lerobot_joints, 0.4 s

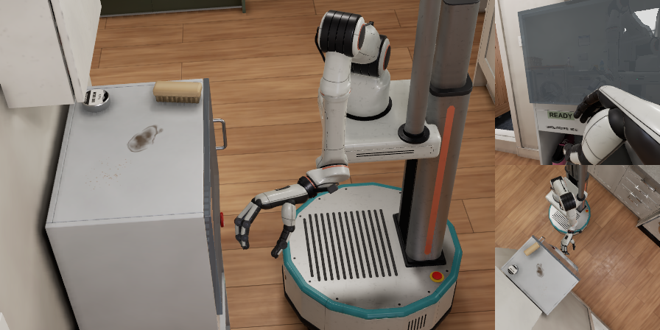R joints -65 42 138 62 -85 67, 398 444 785, 35 64 -68, 92 -12 36, 62, tips 22 25 176, 30 108 178, 6 108 177, -18 109 173, -39 112 155. Torso joints 488. Camera 417 1802 2332, 0 -74 -68, -100 5 -5
{"j1.pos": -65.4, "j2.pos": 42.5, "j3.pos": 137.7, "j4.pos": 62.2, "j5.pos": -84.8, "j6.pos": 67.2, "grip.pos": 46, "thumb_x.pos": 21.6, "thumb_y.pos": 24.7, "thumb_z.pos": 176.5, "index_x.pos": 29.6, "index_y.pos": 108.3, "index_z.pos": 177.9, "middle_x.pos": 5.8, "middle_y.pos": 107.9, "middle_z.pos": 177.5, "ring_x.pos": -17.8, "ring_y.pos": 109.0, "ring_z.pos": 172.6, "little_x.pos": -39.0, "little_y.pos": 111.9, "little_z.pos": 155.2, "t1.pos": 487.8}

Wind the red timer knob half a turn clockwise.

{"j1.pos": -75.1, "j2.pos": 56.4, "j3.pos": 129.0, "j4.pos": 96.4, "j5.pos": -104.4, "j6.pos": 76.9, "grip.pos": 46, "thumb_x.pos": 21.5, "thumb_y.pos": 24.5, "thumb_z.pos": 176.5, "index_x.pos": 29.6, "index_y.pos": 108.3, "index_z.pos": 177.9, "middle_x.pos": 5.8, "middle_y.pos": 107.9, "middle_z.pos": 177.4, "ring_x.pos": -18.0, "ring_y.pos": 109.6, "ring_z.pos": 172.6, "little_x.pos": -39.2, "little_y.pos": 112.0, "little_z.pos": 155.3, "t1.pos": 487.8}
